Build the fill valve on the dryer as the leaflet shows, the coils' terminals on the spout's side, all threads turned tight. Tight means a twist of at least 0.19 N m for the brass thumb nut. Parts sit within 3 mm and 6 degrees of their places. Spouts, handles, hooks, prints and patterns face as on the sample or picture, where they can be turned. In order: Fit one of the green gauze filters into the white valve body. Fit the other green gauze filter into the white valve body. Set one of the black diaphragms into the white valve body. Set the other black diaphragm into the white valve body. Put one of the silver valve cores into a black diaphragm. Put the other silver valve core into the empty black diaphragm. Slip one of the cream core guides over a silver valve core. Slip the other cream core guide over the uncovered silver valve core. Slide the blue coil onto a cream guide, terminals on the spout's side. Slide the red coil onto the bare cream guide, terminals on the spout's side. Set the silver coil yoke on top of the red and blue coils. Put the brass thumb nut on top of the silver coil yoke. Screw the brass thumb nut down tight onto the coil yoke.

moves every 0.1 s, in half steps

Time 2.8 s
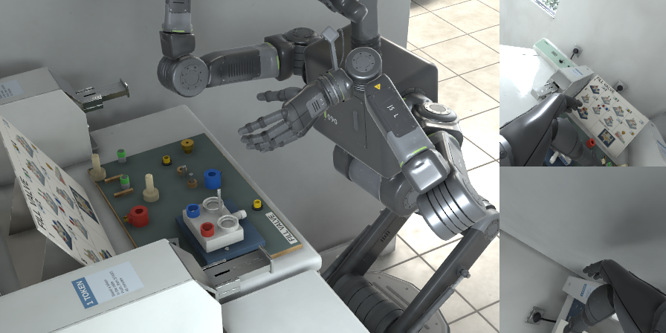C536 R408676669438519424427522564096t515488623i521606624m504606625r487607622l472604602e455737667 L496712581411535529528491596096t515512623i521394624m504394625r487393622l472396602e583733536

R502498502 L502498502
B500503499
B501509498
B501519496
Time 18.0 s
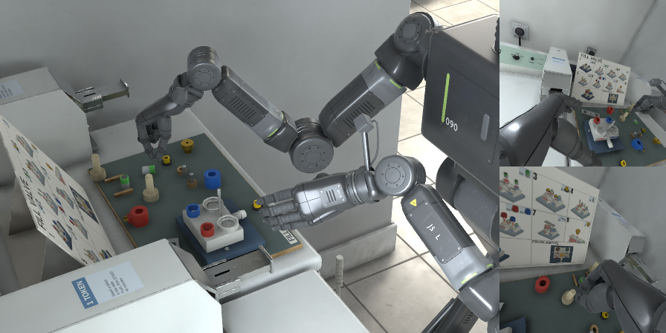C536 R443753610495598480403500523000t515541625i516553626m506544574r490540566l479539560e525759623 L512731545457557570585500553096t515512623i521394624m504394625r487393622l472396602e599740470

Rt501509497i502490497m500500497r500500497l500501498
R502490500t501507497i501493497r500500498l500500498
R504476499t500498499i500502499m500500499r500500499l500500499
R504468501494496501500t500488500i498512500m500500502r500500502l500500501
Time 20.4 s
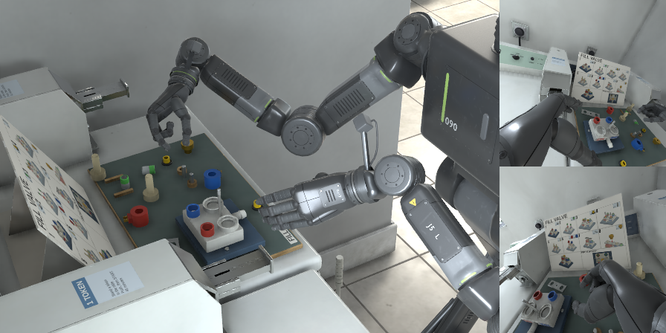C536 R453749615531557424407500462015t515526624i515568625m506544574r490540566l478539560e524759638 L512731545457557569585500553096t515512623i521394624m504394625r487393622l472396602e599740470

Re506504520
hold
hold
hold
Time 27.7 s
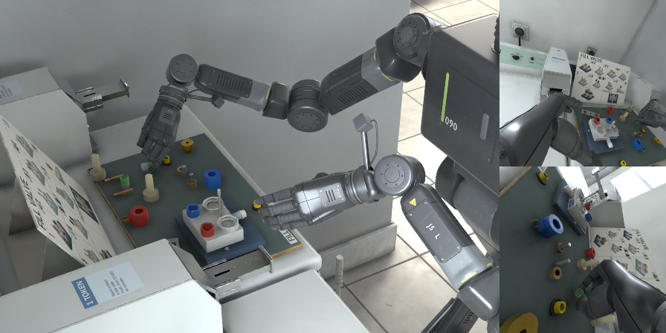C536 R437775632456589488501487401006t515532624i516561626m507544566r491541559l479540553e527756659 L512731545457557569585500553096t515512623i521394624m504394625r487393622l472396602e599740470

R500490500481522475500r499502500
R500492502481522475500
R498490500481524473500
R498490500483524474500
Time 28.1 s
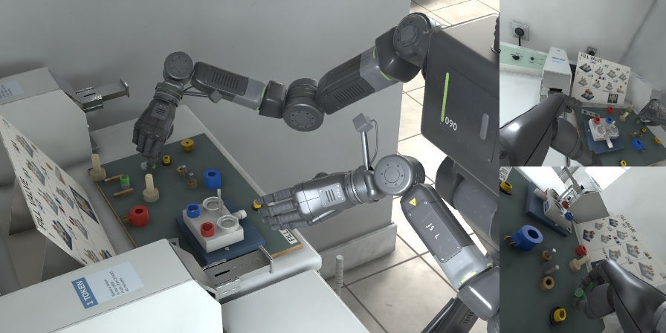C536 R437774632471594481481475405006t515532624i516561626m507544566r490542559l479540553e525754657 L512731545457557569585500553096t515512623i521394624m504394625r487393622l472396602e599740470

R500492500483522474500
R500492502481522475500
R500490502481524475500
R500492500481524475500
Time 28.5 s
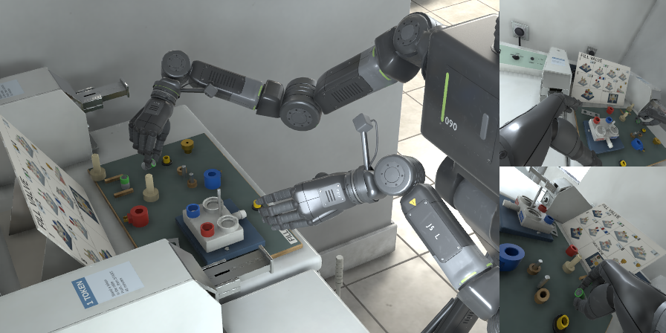C536 R437773632484595473461468413006t515532624i516561626m507544566r490542559l479540553e524753656 L512731545457557569585500553096t515512623i521394624m504394625r487393622l472396602e599740470

R500492498483522474500
R498492500481522473500
R498492500481524473500
R500496498481524473500
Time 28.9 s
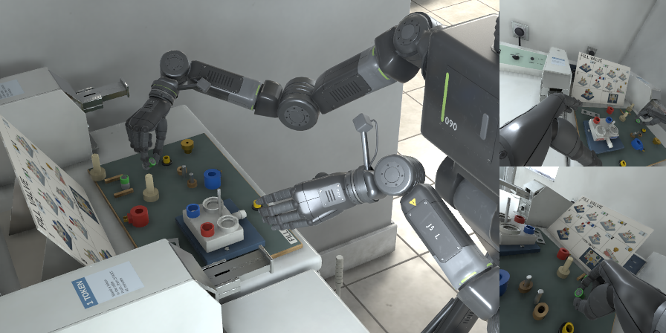C536 R436772631497592461442467426006t515532624i516561626m507544566r490542559l479540553e523752655 L512731545457557569585500553096t515512623i521394624m504394625r487393622l472396602e599740470

R500494498481524473500
R498496498483522476500
R498496498483524476500
R498498498481524473500
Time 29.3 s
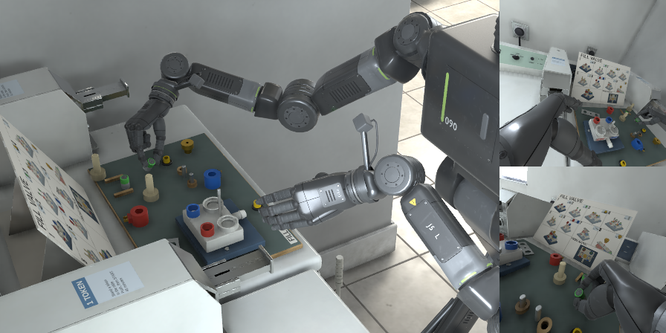C536 R436772630506586449425470441006t515532624i516561626m507544566r490542559l479540553e523753654 L512731545457557569585500553096t515512623i521394624m504394625r487393622l472396602e599740470

R500498498481524473500
R500500498481522473500
R500502498481522475500
R501502496481522475500
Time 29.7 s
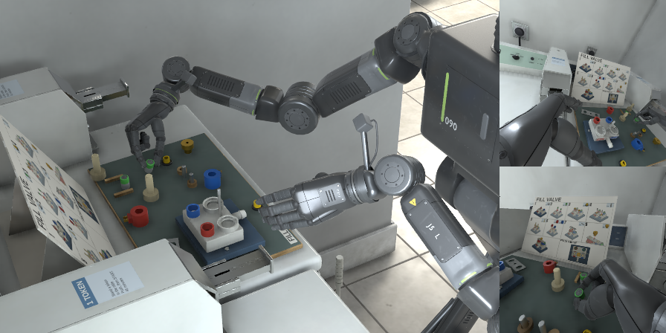C536 R436772630512576437412479458006t515532624i516561626m507544566r490542559l479540553e523754653 L512731545457557569585500553096t515512623i521394624m504394625r487393622l472396602e599740470

R500504498481524473500
R500502498483524474500
R500502498483522474500
R501502496484518478500
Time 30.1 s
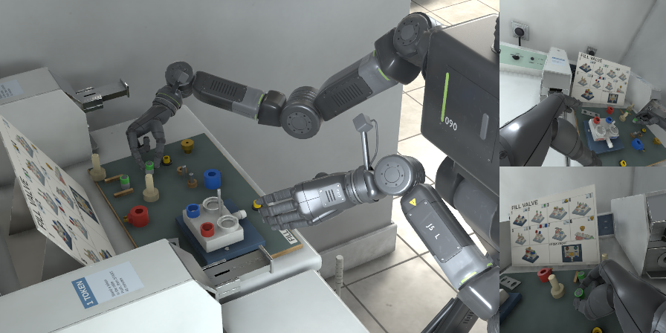C536 R435773629514565426404492474006t515532624i516561626m507544566r490542559l479540553e524756651 L512731545457557569585500553096t515512623i521394624m504394625r487393622l472396602e599740470

R502502498487516483500
R502500498491514486500
R502500498492512488500
R502498498493506492500
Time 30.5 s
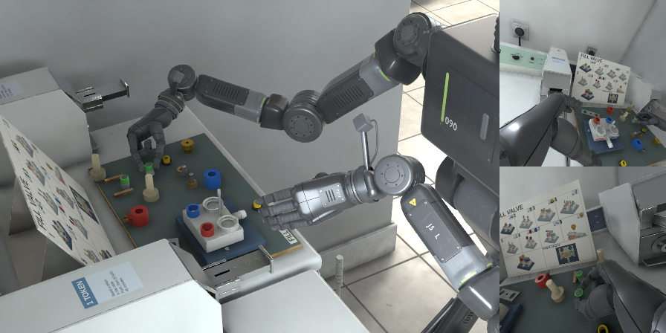C536 R435773628513558420401500484006t515532624i516561626m507544566r490542559l479540553e526757650 L512731545457557569585500553096t515512623i521394624m504394625r487393622l472396602e599740470

hold
hold
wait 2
Rt502507498
hold
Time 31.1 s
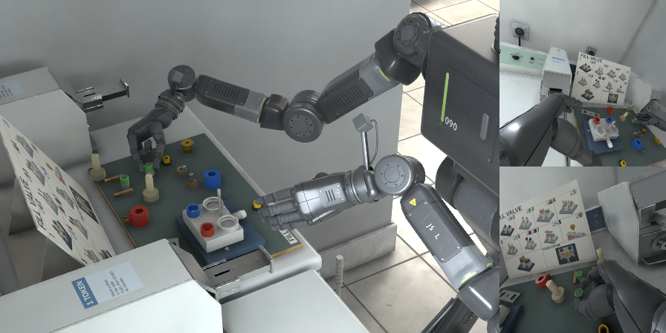C536 R435773628514558419401500484006t515532624i516561626m507544566r490542559l479540553e526757650 L512731545457557569585500553096t515512623i521394624m504394625r487393622l472396602e599740470

hold
R504504499501502504500
R506508499500502508500
R507512497500500508500
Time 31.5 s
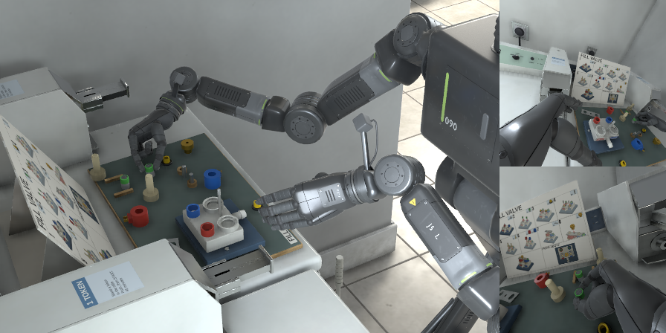C536 R435774628512558419401498484006t516532624i516561626m507544566r490542559l479540553e527759650 L512731545457557569585500553096t515512623i521394624m504394625r487393622l472396602e599740470

R506510499
R504508499502500502500
hold
Rt499506499
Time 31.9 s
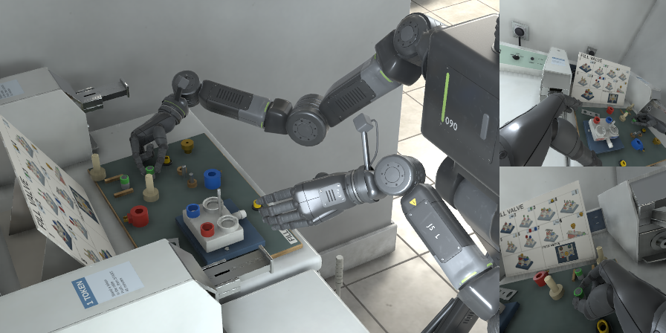C536 R436776628510559420401495484006t517532624i516561626m507544566r490542559l479540553e528760650 L512731545457557569585500553096t515512623i521394624m504394625r487393622l472396602e599740470

Rt499507498i501492497
Rt498509498i501491497m500500499r500500499
Rt499504499i500496499
Rt500500499i500500501m500500501r500500501
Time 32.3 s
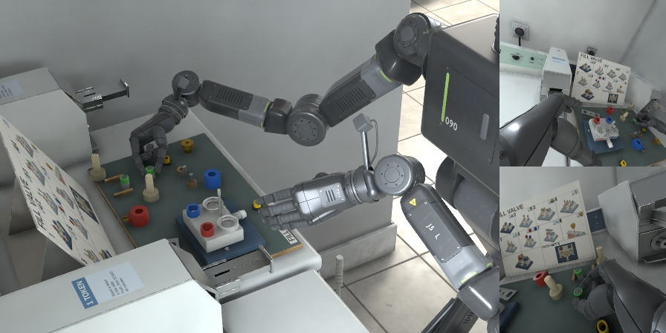C536 R436776628510559420401496484006t517532624i515561626m507544565r490542558l479541553e528760650 L512731545457557569585500553096t515512623i521394624m504394625r487393622l472396602e599740470

Rt500499500i500501500m500500501r500500501
Rt500498500i500501500
Rt500498500i500502499
Rt500497500i500503500
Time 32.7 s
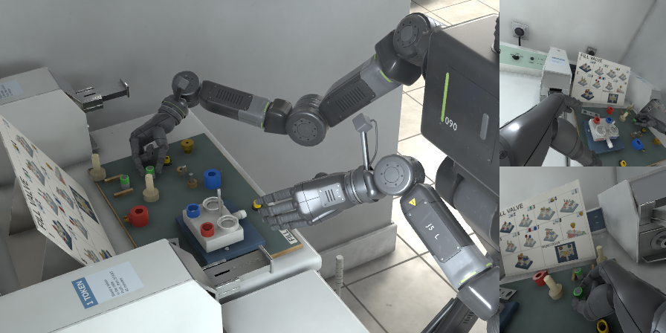C536 R436776628510559420401496484009t517530624i515563626m507544566r490542559l479541553e528760650 L511731545457557569585500553096t515512623i521394624m504394625r487393622l472396602e599740470

Rt499494500i500507500m500500502r500500502l500500502
Rt499496500i500505500m500499505r500500503l500498503
Rt499498500l501498503
Rt499500500m499500505r500500502l501498503
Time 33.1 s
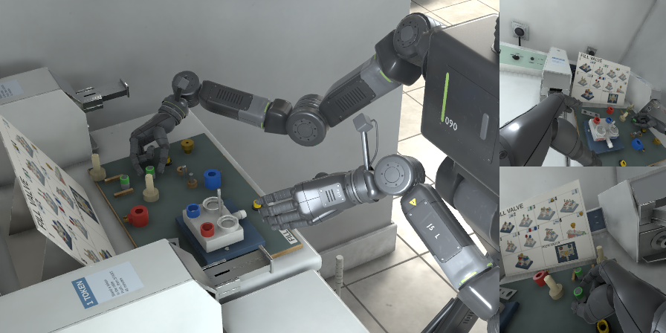C536 R436776628510559420401496484016t516525624i515569626m507543570r490542562l479539556e528760650 L512731545457557569585500553096t515512623i521394624m504394625r487393622l472396602e599740470

Rt499500500m499500502r500500502l500500502
Rm500500502r500500502l500500502
Rm500500502
Rr500499501l500500502
Rr500499501
R502494500l500501501
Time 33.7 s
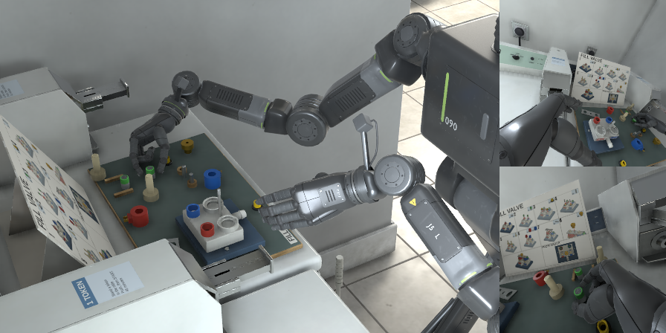C536 R436776628510559420401496484016t516525624i516569626m506543574r490541565l478538559e528760650 L512731545457557569585500553096t515512623i521394624m504394625r487393622l472396602e599740470

R502482500r500499501
R504472499502500500500
R505472497510502500500
R505480497520504500500
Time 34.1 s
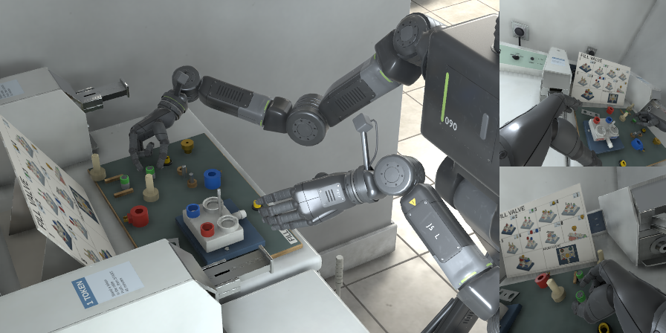C536 R436773628510561421401496485016t516525624i516569626m506543574r490540566l478539559e528760650 L512731545457557569585500553096t515512623i521394624m504394625r487393622l472396602e599740470

R505482497528506502500e503506495
R505482497532506503500
R505482495534506502500
R507482497536506502500
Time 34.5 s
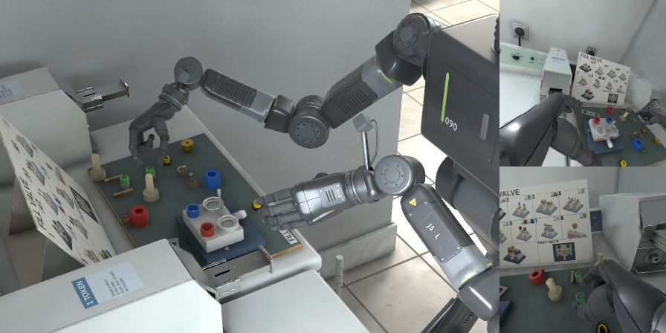C536 R436770628506576436401498488016t516525624i516569626m506543574r490540566l478539559e529761649 L512731545457557569585500553096t515512623i521394624m504394625r487393622l472396602e599740470

R509484498536506502500
R509484498534506502500
R509484498534506502500
R508484500534508502500
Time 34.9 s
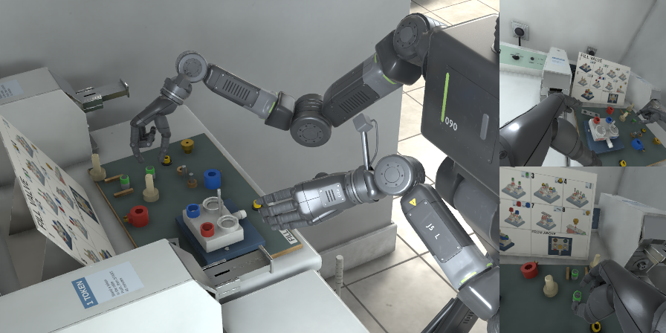C536 R437768629503590457400500492016t516525624i516569626m506543574r490540566l478539559e529761651 L512731545457557569585500553096t515512623i521394624m504394625r487393622l472396602e599740470

R511488498532506503500
R511490498530506503500
R508492500522504501500
R506492499514502501500
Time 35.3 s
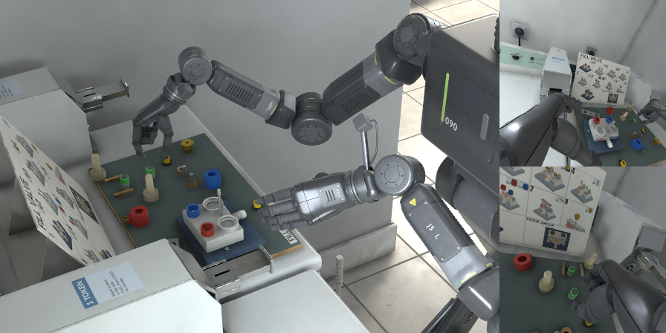C536 R438767630500597476400500497016t516525624i516569626m506543574r490540566l478539559e529760652 L512731545457557569585500553096t515512623i521394624m504394625r487393622l472396602e599740470

hold
R502496498504500501500
hold
hold
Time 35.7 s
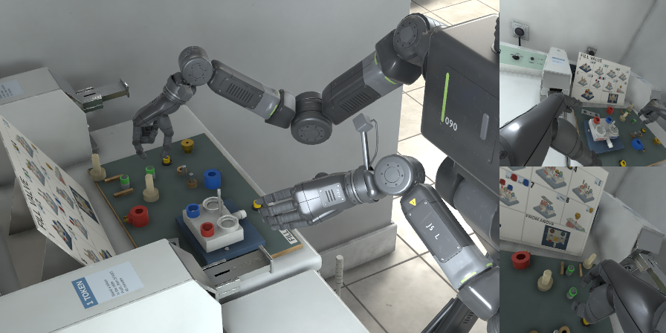C536 R438767630500598480400499497016t516525624i516569626m506543574r490540566l478539559e528760652 L512731545457557569585500553096t515512623i521394624m504394625r487393622l472396602e599740470

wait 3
R497506495
R492516490498500498500
R489524487
R489526487
